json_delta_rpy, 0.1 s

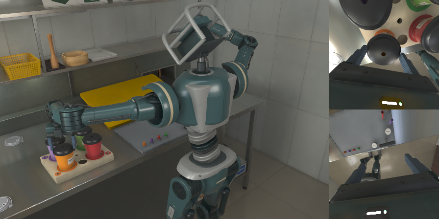R 401 -338 435, 0 0 -100, 0 -100 0, 110. L 430 499 150, 1 0 -100, -49 -87 -1, 91. Base. Camera -814 840 902, 72 -55 -43, -61 -79 -2

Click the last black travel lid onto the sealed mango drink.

{"left": {"position": {"x": 0.3, "y": -0.2, "z": 3.9}, "grip": 0.88}}
